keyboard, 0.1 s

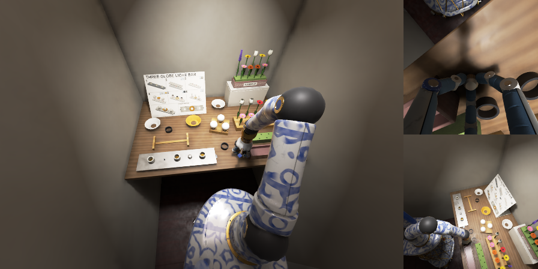R 239 739 429, 1 100 0, -54 0 84, 19, tips 0 -17 146, 16 9 146, -15 9 146. Base. Camera 754, 0 79 61, 100 0 0

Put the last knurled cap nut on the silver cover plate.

> a4 r8 q2 x15
